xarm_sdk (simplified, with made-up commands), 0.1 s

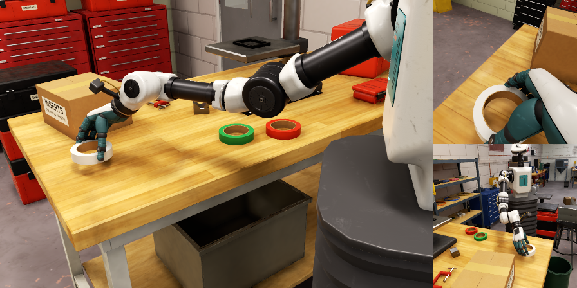R 737 -237 55, 27 38 -88, 86 -50 5, 94, tips 15 -10 124, 21 98 125, 4 100 125, -13 97 122, -27 94 107. Camera 138 542 490, 28 -86 -43, -96 -29 -4
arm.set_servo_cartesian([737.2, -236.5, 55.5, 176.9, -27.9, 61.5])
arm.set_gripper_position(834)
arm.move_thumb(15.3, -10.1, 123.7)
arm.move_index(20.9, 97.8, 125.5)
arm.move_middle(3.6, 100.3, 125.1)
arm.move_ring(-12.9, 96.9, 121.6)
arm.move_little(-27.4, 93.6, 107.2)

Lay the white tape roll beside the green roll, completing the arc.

arm.set_servo_cartesian([734.6, -237.5, 56.5, 176.9, -27.9, 61.5])
arm.set_gripper_position(698)
arm.move_thumb(14.5, 15.6, 127.9)
arm.move_index(20.3, 83.7, 127.0)
arm.move_middle(3.8, 90.6, 125.3)
arm.move_ring(-12.8, 93.0, 122.2)
arm.move_little(-27.4, 93.7, 107.2)
